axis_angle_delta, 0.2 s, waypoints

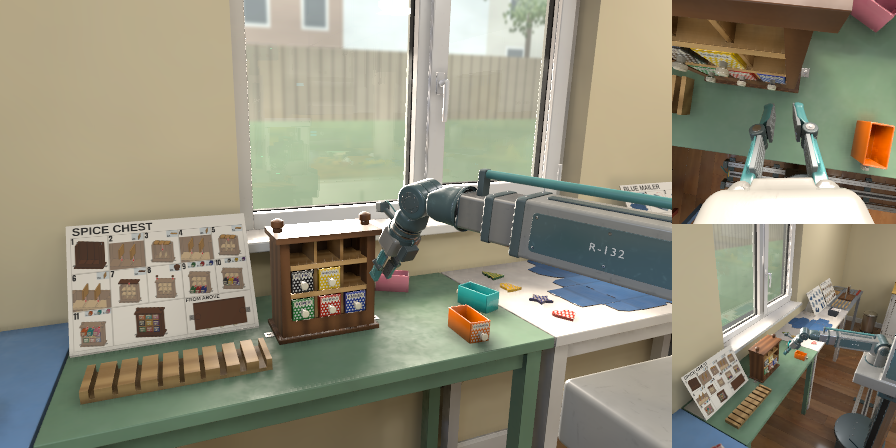R 667 229 970, 54 11 -83, 19 -98 -1, 23. Base. Camera -250 652 1318, 92 -31 -23, -32 -95 0

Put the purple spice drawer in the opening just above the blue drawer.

position: 4.5 -5.4 -0.5; rotation: 0.06 0.01 1.00 15.5
base: 0.0 0.0 0.0
